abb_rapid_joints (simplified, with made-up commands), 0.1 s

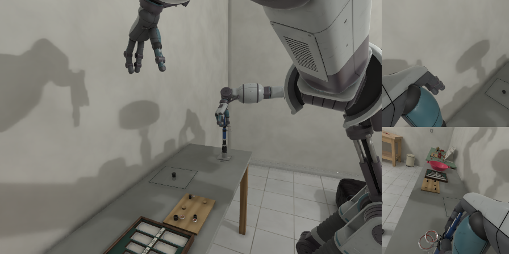R joints 86 56 -70 86 117 -78 -56, 670 -281 234, -24 7 -97, 10 99 4, 7, tips 24 38 133, 27 75 135, 9 56 79. L joints 31 110 17 119 101 -72 35, 544 426 638, 0 0 -100, -100 0 0, 119, tips 21 14 152, 30 -130 154, 6 -130 154. Torso joints 498. Camera -7 860 622, 63 -73 -28, -77 -64 -5
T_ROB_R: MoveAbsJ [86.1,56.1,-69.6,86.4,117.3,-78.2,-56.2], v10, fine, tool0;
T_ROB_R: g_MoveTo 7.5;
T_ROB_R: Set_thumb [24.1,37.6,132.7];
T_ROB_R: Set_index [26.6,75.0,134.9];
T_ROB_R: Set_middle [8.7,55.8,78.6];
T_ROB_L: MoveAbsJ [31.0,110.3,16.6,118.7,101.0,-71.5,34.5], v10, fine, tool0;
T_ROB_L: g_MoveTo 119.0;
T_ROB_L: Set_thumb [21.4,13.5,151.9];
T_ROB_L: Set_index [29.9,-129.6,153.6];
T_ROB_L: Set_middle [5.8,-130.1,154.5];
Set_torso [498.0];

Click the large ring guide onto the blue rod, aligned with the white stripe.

T_ROB_R: MoveAbsJ [86.1,56.1,-69.6,86.6,117.3,-78.1,-56.2], v10, fine, tool0;
T_ROB_R: g_MoveTo 0.0;
T_ROB_R: Set_thumb [27.1,62.6,120.7];
T_ROB_R: Set_index [31.6,52.0,120.9];
T_ROB_R: Set_middle [8.7,55.8,80.5];
T_ROB_L: MoveAbsJ [31.1,110.3,16.5,118.8,101.0,-71.6,34.5], v10, fine, tool0;
